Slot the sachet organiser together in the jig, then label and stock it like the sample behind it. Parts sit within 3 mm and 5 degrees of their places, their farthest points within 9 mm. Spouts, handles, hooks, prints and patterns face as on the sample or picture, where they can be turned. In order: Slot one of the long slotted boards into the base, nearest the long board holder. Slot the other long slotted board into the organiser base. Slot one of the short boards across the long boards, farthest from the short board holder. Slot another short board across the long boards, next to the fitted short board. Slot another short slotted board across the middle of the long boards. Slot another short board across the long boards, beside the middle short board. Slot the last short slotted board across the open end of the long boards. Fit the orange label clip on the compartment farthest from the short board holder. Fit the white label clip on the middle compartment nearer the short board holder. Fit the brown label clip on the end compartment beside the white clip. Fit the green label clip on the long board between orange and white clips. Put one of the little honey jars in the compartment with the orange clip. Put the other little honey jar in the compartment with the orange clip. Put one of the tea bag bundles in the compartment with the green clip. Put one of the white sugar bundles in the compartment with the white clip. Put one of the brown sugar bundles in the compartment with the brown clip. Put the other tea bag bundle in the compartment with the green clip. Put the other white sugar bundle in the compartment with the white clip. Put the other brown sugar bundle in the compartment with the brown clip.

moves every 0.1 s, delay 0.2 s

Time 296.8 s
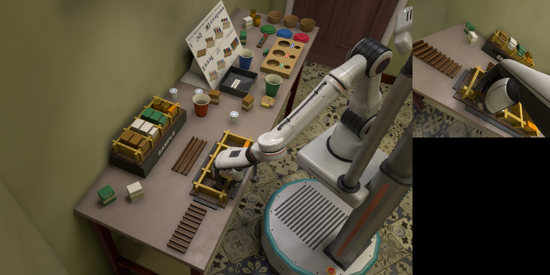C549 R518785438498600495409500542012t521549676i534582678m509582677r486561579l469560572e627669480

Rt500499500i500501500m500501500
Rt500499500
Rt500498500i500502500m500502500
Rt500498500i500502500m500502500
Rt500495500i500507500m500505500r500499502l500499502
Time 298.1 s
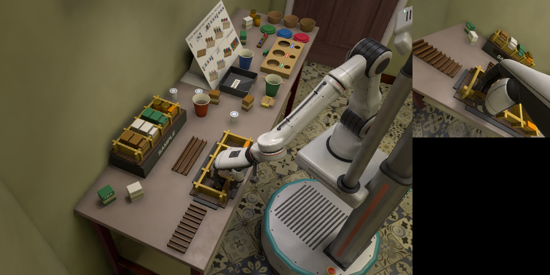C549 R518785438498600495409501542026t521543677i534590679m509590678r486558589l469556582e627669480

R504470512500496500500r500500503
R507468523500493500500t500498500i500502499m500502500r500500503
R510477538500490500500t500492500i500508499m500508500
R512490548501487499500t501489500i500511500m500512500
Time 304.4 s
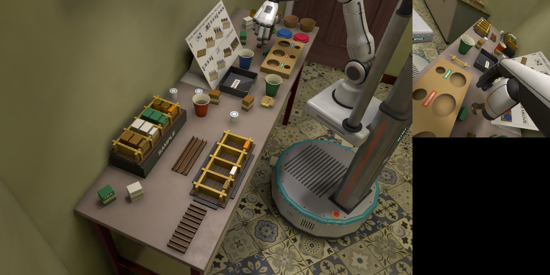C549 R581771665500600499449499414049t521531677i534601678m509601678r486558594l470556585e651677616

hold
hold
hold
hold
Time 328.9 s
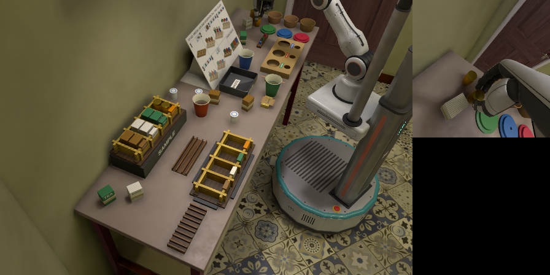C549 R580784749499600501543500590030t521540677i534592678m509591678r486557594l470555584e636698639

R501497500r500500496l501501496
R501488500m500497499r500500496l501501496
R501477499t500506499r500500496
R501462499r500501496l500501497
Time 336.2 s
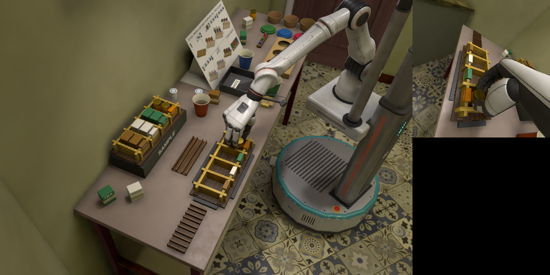C549 R534781491499600501426500433031t522540677i534592678m509591678r486560580l469559572e640677563

Rt500497500i500503500m500503500
R501500501m500504500r500498503l500499502
Rr500499505l500499505
Ri500501500r500499505l500498504
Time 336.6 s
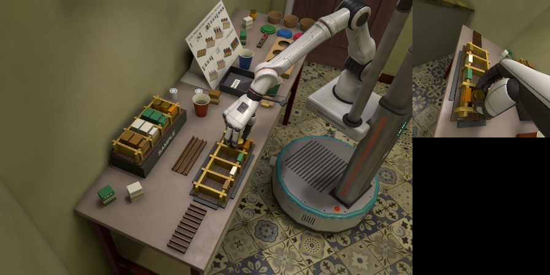C549 R534781491499600501426500433036t522538677i534595678m509594678r486560580l469559572e640677563

R501497500r500498509l501498507
R501489501t499500500r500498507l501499505
R501479502r500499507
R502468511500502500500l501500502
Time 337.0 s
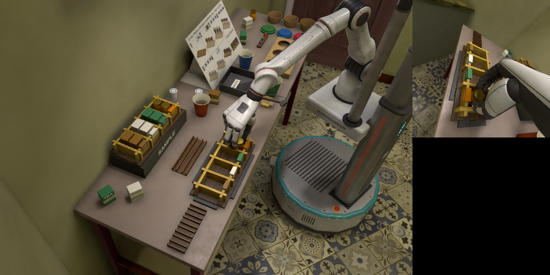C549 R534781491499600501426500433039t522536677i534596678m509597678r486558587l469557578e640677563

R505465521500504500500t500498500i500503500m500502500l500500502
R508474536500507500500t500497500m500503500
R511488547500510499500l500499502
R512497553500511499500l501499501
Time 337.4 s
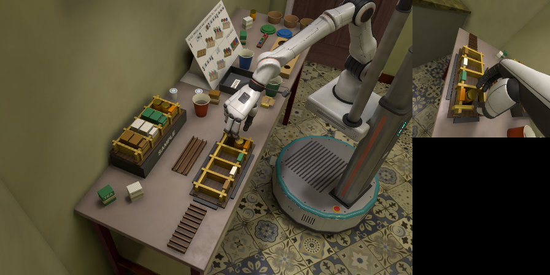C549 R535769496498600501424500435040t521536677i534597678m509597678r486557593l469557582e646673566

R512499553501511499500l501499501
R513500553501511499500
R513501554501511499500
R513501555501511499500
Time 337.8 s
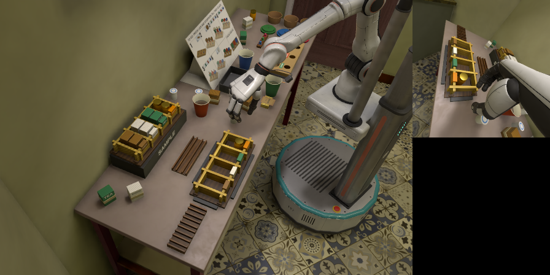C549 R540766517499600500415499448045t521534677i534599678m509600678r486557594l470556584e657668575

R512500554501511500500
R512500554501512500500
R512501554501511499500
R512501554501511499500
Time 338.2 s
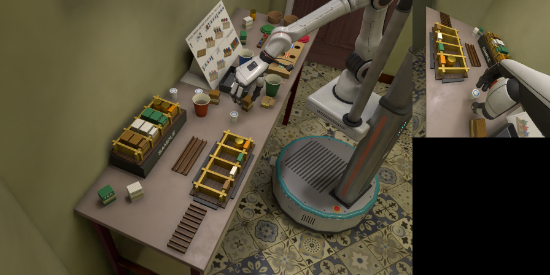C549 R546766543499600499406499465045t521534677i534599678m509600678r486557594l470555584e671664582

R512500554502511499500
R513500554502511499500
R513501554501511499500
R513501554501512499500
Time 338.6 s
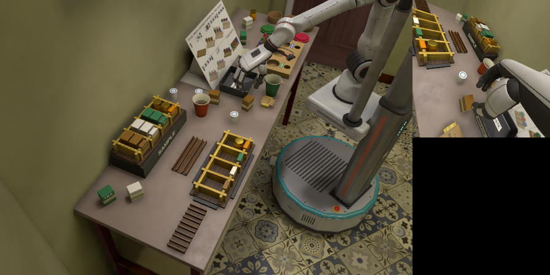C549 R550766566499600500402499481045t521534677i534599678m509600678r486557594l470555584e679664585

R512500555501512500500
R512501554501511500500
R513501554502511499500
R513501554502511499500
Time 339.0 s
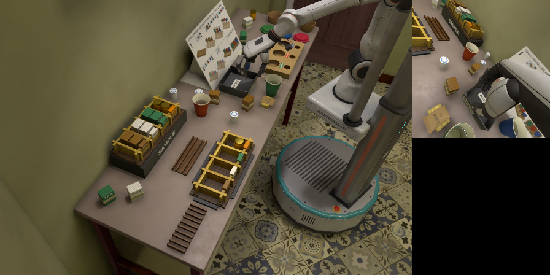C549 R555766589499600499400499499045t521534677i534599678m509600678r486557594l470555584e685664584

R512500555501511499500
R513500555501512499500
R513500555501512500500
R512500554501511500500
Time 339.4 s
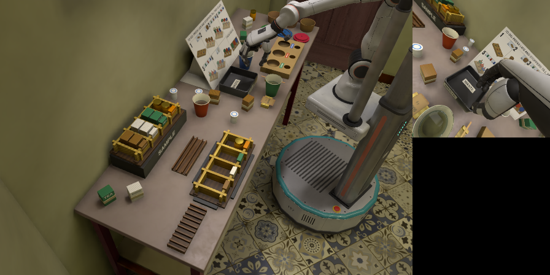C549 R560766609500600499401500513045t521534677i534599678m509600678r486557594l470555584e685664583

R512501555501511499500
R512501555502511499500
R512501555502512500500
R511501555501512500500
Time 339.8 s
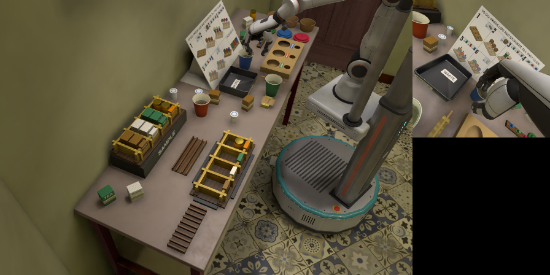C549 R565767635500600498405500531045t521534677i534599678m509600678r486557594l470555584e682664584

R510502555501511499500
R509503555502511499500
R508503555502511500500
R507503555502511500500
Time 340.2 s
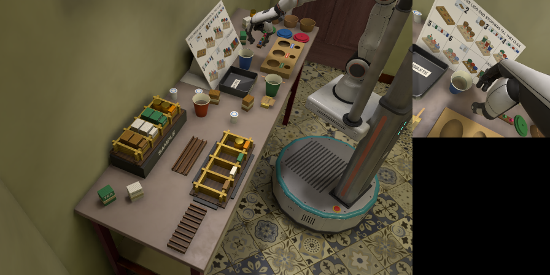C549 R569767658499600498412501547045t521534677i534599678m509600678r486557594l470555584e675664590

R506504555501512500500
R505505555501512500500
R504505555502511500500
R503505555502511500500
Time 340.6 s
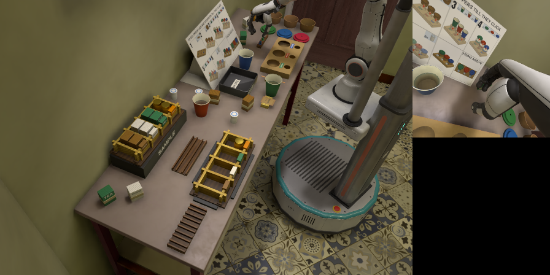C549 R572768679499600498420501560045t521534677i534599678m509600678r486557594l470555584e669665597

R502506555502511500500
R502506555502510500500
R503506554502510500500
R503506554502511500500
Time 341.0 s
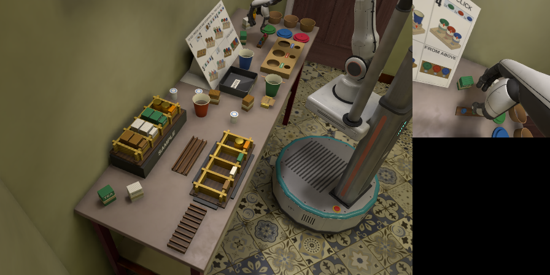C549 R573771702499600498430501572045t521534677i534599678m509600678r486557594l470555584e661669609

R502506554502511500500
R502506555501511500500
R502506554501511500500
R502505555502511500500
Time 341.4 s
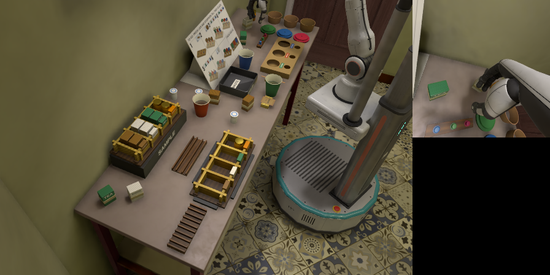C549 R573773729499600498444501583045t521534677i534599678m509600678r486557594l470555584e653679627

R502505554502511500500
R502506550502510500500
R502506545502509500500
R502504534502507500500
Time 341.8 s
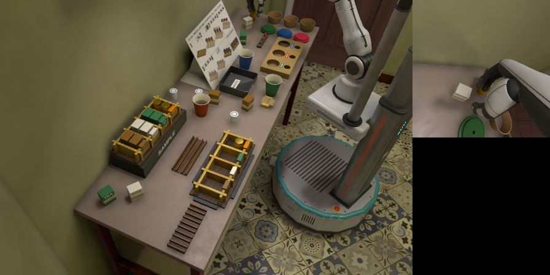C549 R574776752499600498458502591045t521534677i534599678m509600678r486557594l470555584e647693641

R501502523502505500500
R500501512
hold
hold
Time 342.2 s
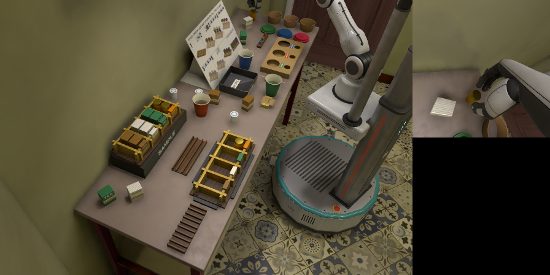C549 R575777765499600498466501594045t521534677i534599678m509600678r486557594l470555584e644702648

hold
hold
hold
hold
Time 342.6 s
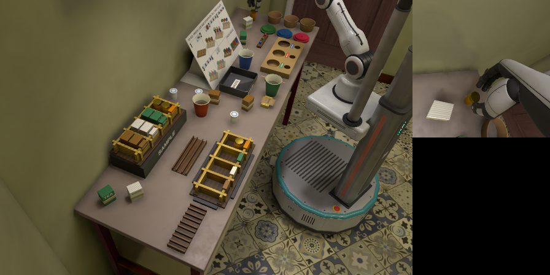C549 R575777766499600499467500594045t521534677i534599678m509600678r486557594l470555584e644703648

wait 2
R501507498
R501515498
R500517499501499500500
R500511500
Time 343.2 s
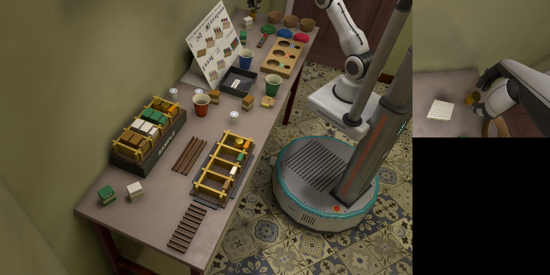C549 R575780765499600499467500594045t521534677i534599678m509600678r486557594l470555584e644703648

R501505499
hold
hold
Rt500503500i500497500m500497500
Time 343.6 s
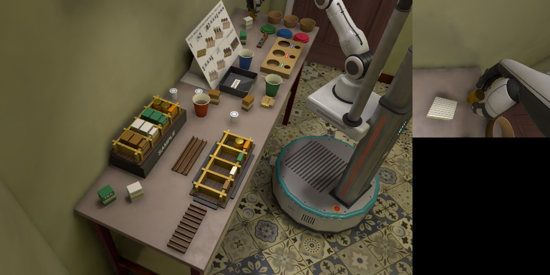C549 R575784766500600500466499594045t521534677i534599678m509600678r486557594l470555584e644703648

Rt500509500i500492500m500491500
Rt500502500i500499500m500499500
Rt500505499i500498500m500498499r500500499l500500499
Rt501509498i499496499m500496498r500500496l501500496
Rt501511498i499493499m500493499l501501496
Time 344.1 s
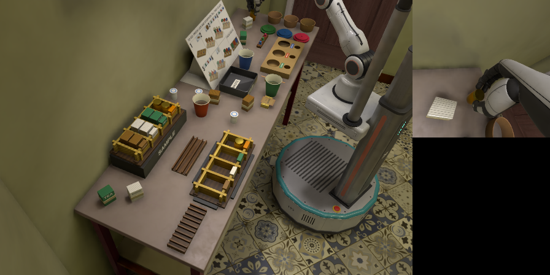C549 R575784766500600500466499594036t521539677i534595678m509595678r486557594l470555584e644703648

Rm500495499r500500496l501501496
Rr500500496l501501496
R501497499t500508498r500500496
R501489499t500509498m499496499r500501496l500501497
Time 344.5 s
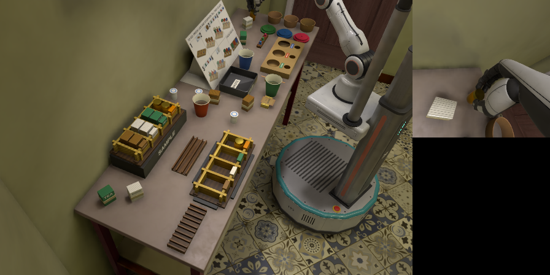C549 R575784766499600500466499594029t522542676i533593678m509592677r486557589l470556580e644703648

R501477499r500501496l500501497
R501463497
R501455492500499500500t501508498i500495499r499501496l500501497
R502459477500496500500
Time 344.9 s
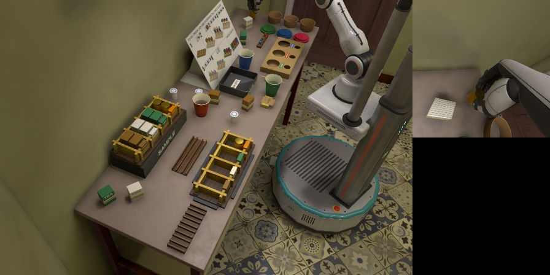C549 R575780766499600500466499594029t521543676i533593678m509592678r486558584l470558576e644702648

R503471461499493500500
R504485449499491500500r500502498l500501499
R504495444500489500500
R504500443499489499500
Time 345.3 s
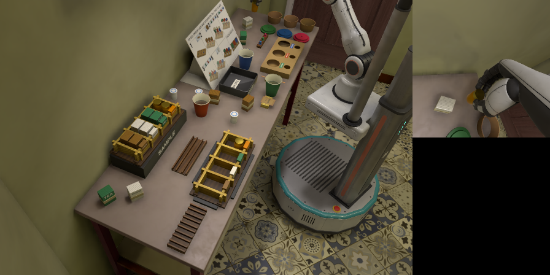C549 R576763754499600501459499591028t521543676i534593678m508592678r486558581l469559573e650687635

R505499444499490499500
R505500444499490500500
R505500443498489500500
R504500444498489500500
